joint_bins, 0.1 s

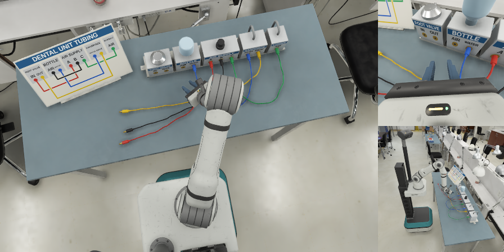R joints 22 45 129 -58 -48 7, 569 -52 85, 67 41 -62, 52 -85 -1, 30. Torso joints 524. Base. Camera 108 18 1367, 21 -3 -98, -16 -99 0

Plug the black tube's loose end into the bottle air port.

126 128 129 116 126 129 70 128 128 128 128
